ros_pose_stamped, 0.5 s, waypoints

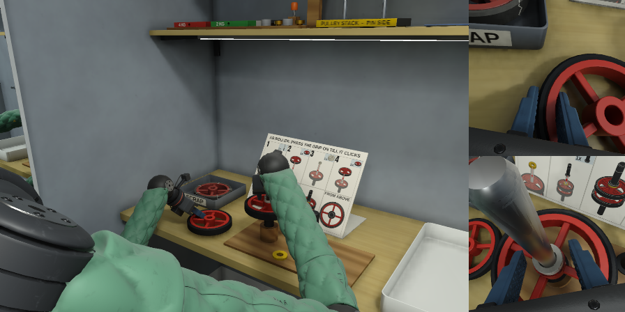R 923 128 163, 52 48 -71, 67 -74 0, 52. L 874 415 22, 71 -10 -70, -14 -99 0, 22. Base. Camera 11 -597 680, 68 66 -31, 69 -72 -2
right_pose: {position: {x: 0.9233, y: 0.1275, z: 0.1630}, orientation: {x: -0.862, y: -0.333, z: -0.357, w: 0.138}}
right_gripper: {position: 0.0518}
left_pose: {position: {x: 0.8736, y: 0.4154, z: 0.0223}, orientation: {x: 0.919, y: -0.063, z: 0.388, w: 0.026}}
left_gripper: {position: 0.0215}
base: {forward: 0.0000, left: 0.0000, turn_left: 0.000}

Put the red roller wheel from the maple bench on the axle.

right_pose: {position: {x: 0.9077, y: 0.1113, z: 0.1769}, orientation: {x: -0.862, y: -0.333, z: -0.357, w: 0.138}}
left_pose: {position: {x: 0.8742, y: 0.4134, z: 0.0474}, orientation: {x: 0.918, y: -0.068, z: 0.390, w: 0.031}}
left_gripper: {position: 0.0009}
base: {forward: 0.0002, left: -0.0001, turn_left: 0.000}
